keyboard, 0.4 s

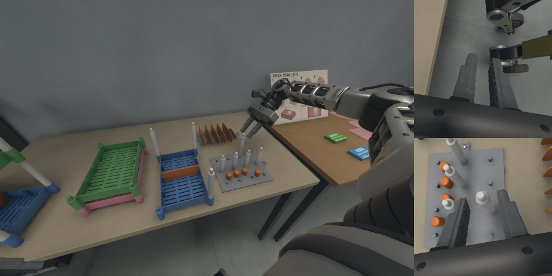R 164 329 470, -58 77 -27, -42 0 91, 34. L -294 316 40, 55 82 15, 26 0 -97, 16. Base. Head -30 37. Camera 472, 0 61 80, 100 0 0

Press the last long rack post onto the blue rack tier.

R> a18 f42 s9
